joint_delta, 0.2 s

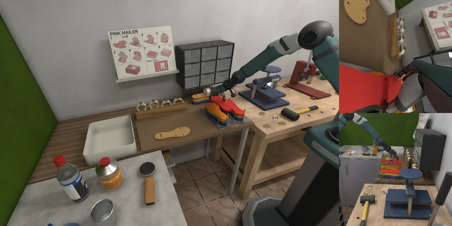R joints 70 36 100 0 -36, 269 -599 1040, -27 -30 -91, 75 -67 0, 54, tips 14 0 125, 15 93 126, 6 45 63. Torso joints 731. Base. Camera 847 256 1581, -22 -81 -54, -95 30 -6

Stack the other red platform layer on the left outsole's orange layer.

R498501498501501485t500508501i500492501m500500500 B474499527
